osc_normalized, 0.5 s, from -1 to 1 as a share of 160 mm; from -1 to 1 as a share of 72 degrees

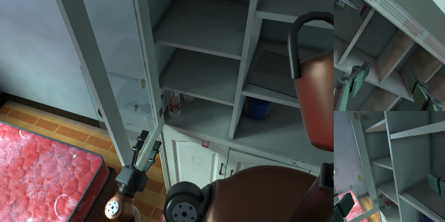R 362 -86 1579, 53 85 -7, 85 -52 11, 138. L 245 473 1311, 96 -5 26, -23 35 91, 79. Camera -264 126 2228, 56 29 -78, 37 -92 -8

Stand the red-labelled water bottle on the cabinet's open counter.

[0.000, 0.001, 0.000, 0.000, 0.000, 0.000, -1.00, 0.604, 0.007, -0.451, 0.164, 0.212, 0.259, -0.15]
